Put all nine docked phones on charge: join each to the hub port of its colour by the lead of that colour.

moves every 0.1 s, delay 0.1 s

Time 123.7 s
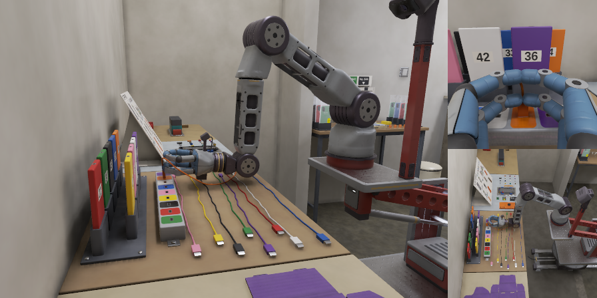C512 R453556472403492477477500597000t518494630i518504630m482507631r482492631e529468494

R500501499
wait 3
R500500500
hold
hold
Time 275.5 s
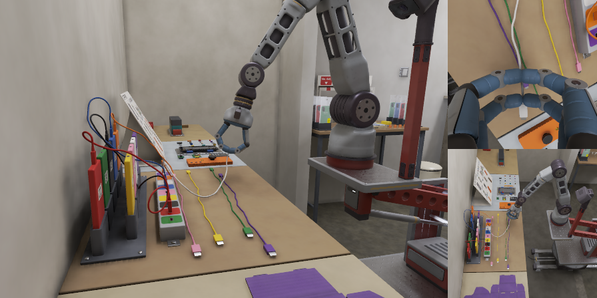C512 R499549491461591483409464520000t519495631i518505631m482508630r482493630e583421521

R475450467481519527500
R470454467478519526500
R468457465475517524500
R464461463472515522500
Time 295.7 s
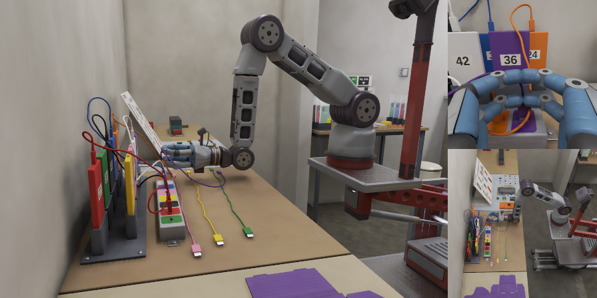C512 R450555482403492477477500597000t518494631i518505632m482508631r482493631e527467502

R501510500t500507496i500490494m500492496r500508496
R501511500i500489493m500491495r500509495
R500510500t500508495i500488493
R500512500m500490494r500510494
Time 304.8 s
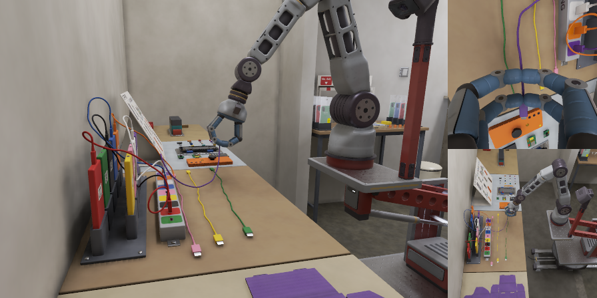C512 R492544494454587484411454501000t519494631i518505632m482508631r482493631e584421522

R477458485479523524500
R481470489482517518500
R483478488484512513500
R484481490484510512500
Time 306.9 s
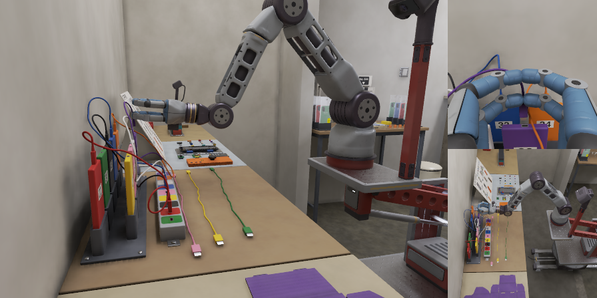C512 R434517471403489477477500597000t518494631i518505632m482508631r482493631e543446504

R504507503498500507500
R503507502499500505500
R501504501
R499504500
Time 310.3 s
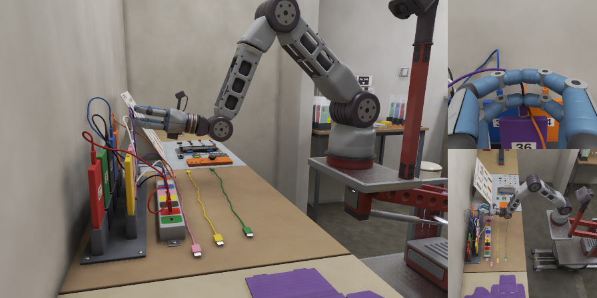C512 R434522472405480477476500597000t518494631i518505632m482508631r482493631e538452503

R501509499
R500511500
R500513500
R501515500
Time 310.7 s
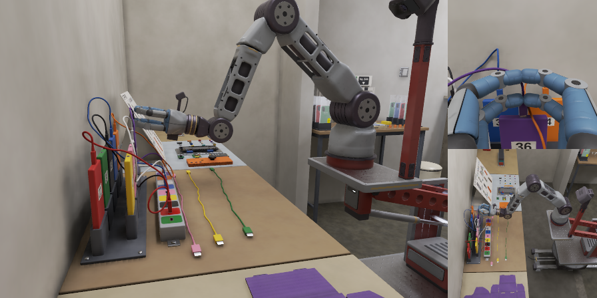C512 R434522472405479477476500597000t518494631i518505632m482508631r482493631e537453503

R501517499
R500518499r500515490
R500518500
R500520500
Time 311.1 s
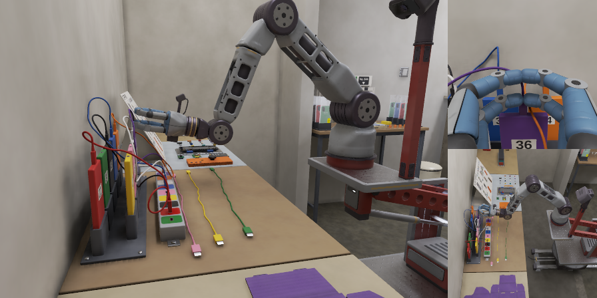C512 R434523472405479477477500597000t518494631i518505632m482508631r482493632e536454502

R501522500r500515489
R501525500
R499501500500500498500
R499500500
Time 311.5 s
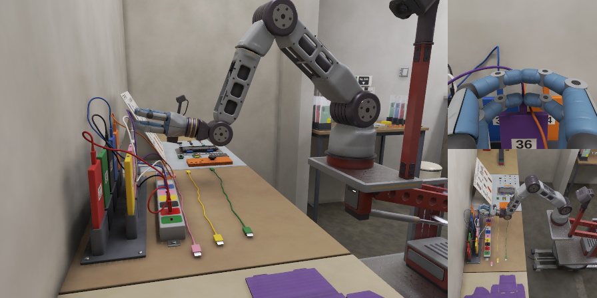C512 R434524472405480477476500597000t518494631i518505632m482509632r482492632e537454502

R500501500500500500500t501510492i500484488
Ri500486489m500488493r500512492
Rt500509493m500489493
Ri500487489r500511491
R500500500t500504496i500493494m500495496r500505496
Rt500500498i500499498m500501499r500499499
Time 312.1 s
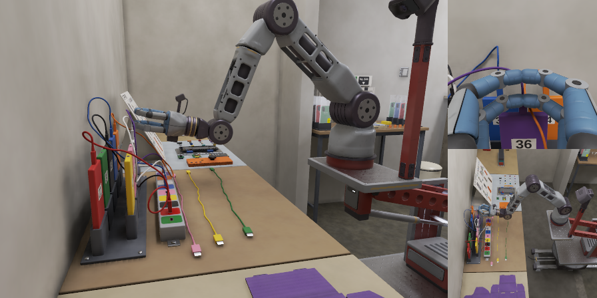C512 R434523472405480477477500597000t518495630i518505630m482506629r482495630e537454502

Rt500499499m500502500
Ri500499499
Ri500499499
hold
Rm500499500
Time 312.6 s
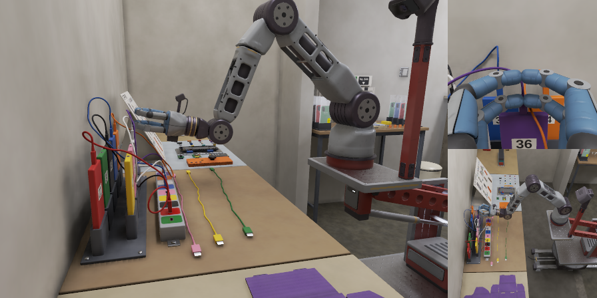C512 R434523472405480477477500597000t518493630i518506630m482508629r482494629e537454503

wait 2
Rt500498500i500502500m500502501r500498501
R501501500500500499500t500491500i500509500m500507501r500492501
Rt500488501i500513501m500510501r500489501
Rr500489501
Rr500494501
Rt500499500i500502500
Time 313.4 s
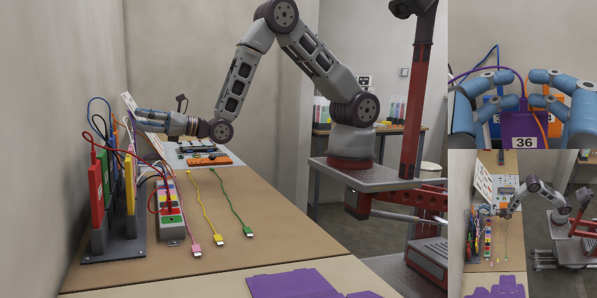C512 R434524472405481477477500597021t518481631i518518631m482517630r482483630e537453503

Rt500501500
Ri500499500
hold
R501499500i500499500r500501500
R510498502501500498500t500501500
R522496504503500497500i500499500m500499501
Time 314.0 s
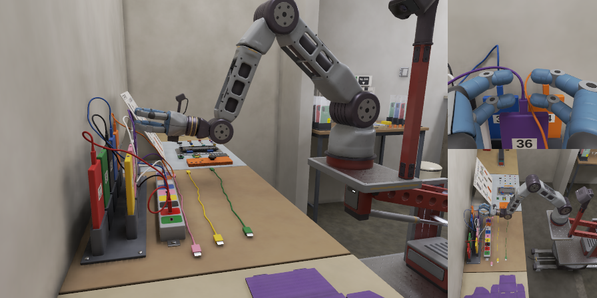C512 R435524472405481477477500597020t518482631i518518631m482518630r482482631e538452503

R540494502510499494500
R553495498519497491500m500499500
R555496491532494491500
R548501485543492493500
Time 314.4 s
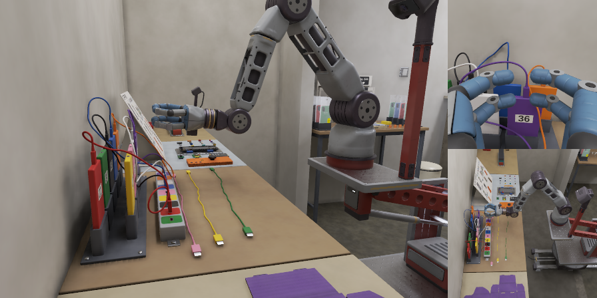C512 R453522472404496472473483595019t518483631i518517631m482517631r482483631e554438506

R542503481547488495500
R536504478547485497500
R532505477546482499500
R529506476545479501500
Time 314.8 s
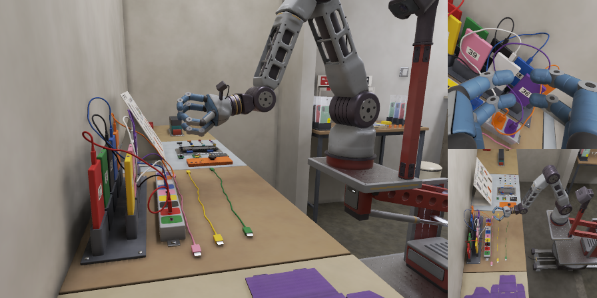C512 R471524463411524462457430556019t518483631i518517631m482517630r482483631e572427509

R526507475544477502500
R524508475543475503500
R522509475541472504500
R520509475539470504500
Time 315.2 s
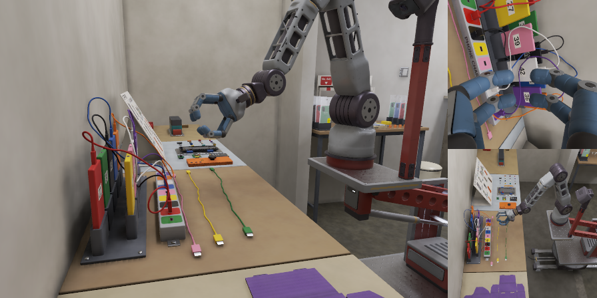C512 R483528453424548456453413486019t518483631i518517631m482517630r482483631e581424510

R519510474538468504500
R518511475537467505500
R517512475536465505500
R516512474534464504500
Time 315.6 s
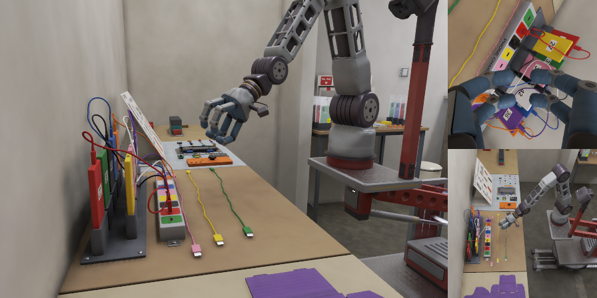C512 R491533442440567457482436426019t518483631i518517631m482517630r482483631e582424508

R515513475531464503500
R515514476529465503500
R515514475527462502500
R514515475527460501500
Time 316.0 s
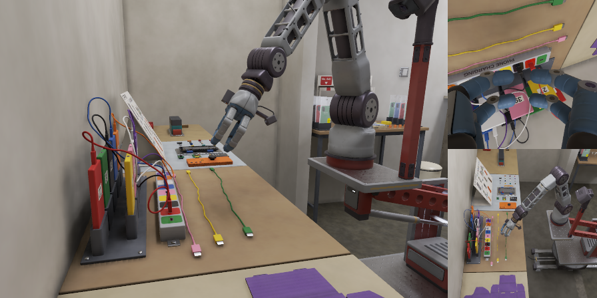C512 R498539432457583464531477408019t518483631i518517631m482517630r482483631e579427500

R513518474527459499500
R512519475526458498500
R511521477524457497500
R510523477523456496500
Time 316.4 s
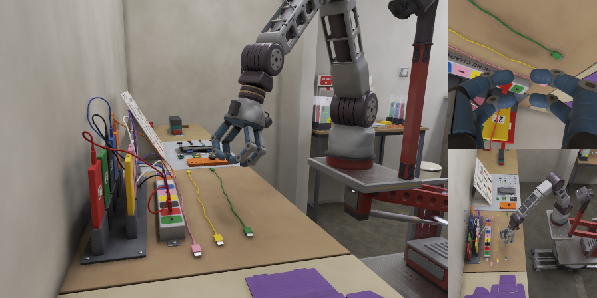C512 R505547421476595479580507441019t518483631i518517631m482517630r482483631e572434488

R509527478522456494500
R508530480520457492500
R506533485517464491500
R505535489513473491500
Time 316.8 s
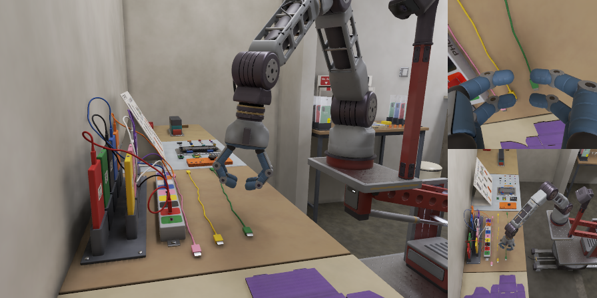C512 R509559413492600501600508504019t518483631i518517631m482517630r482483631e564448472

R503529494508485494500
R501520498504495497500
R500510500
hold
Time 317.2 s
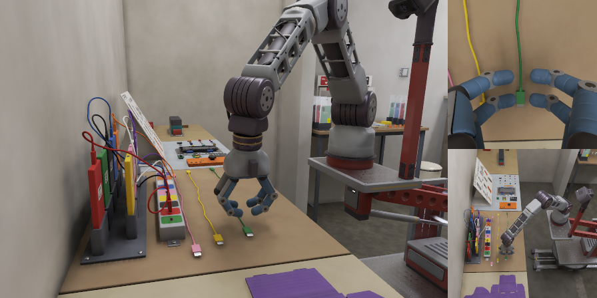C512 R511570411499599511597498523019t518483631i518517631m482517630r482483631e560456466

hold
hold
R498504500500501501500
R497509500500502501500
R498512500499502501500
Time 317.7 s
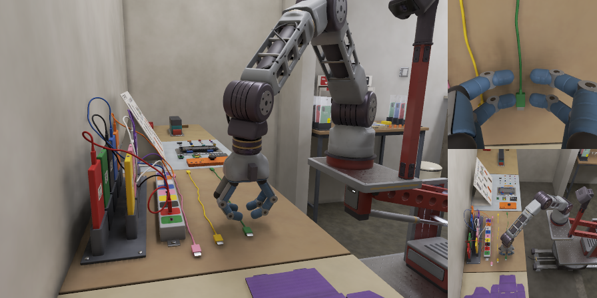C512 R510572411498599511598499522019t518483631i518517631m482517630r482483631e560457465

R499512500
R500509500
R500507500
hold
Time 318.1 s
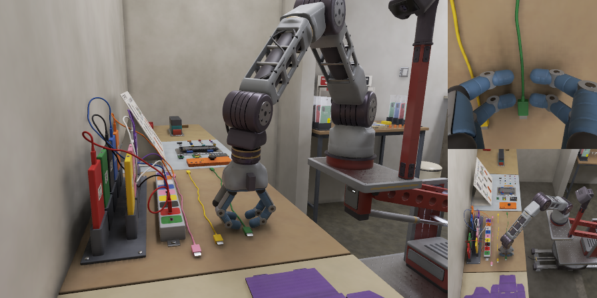C512 R510576411498599510598500521019t518483631i518517631m482517630r482483631e559459464

hold
hold
R500501500t500502500i500498500m500499500r500502500
Rt500505500i500495500m500495500r500505500
Ri500495500
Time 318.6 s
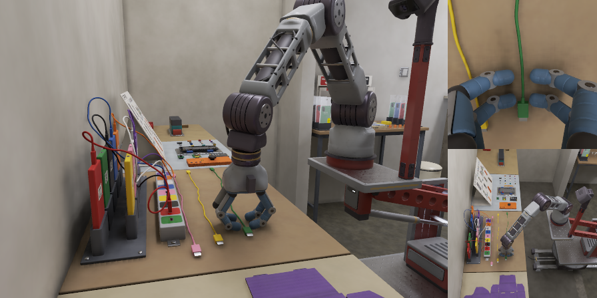C512 R510577411498599510598500521015t518485631i518516631m482515630r482485630e559459464

R500501500t500504500i500495500m500495500r500505500
Rt500504500i500495500m500495500r500505500
Ri500495500
Rt500504500i500495500m500496501r500504501
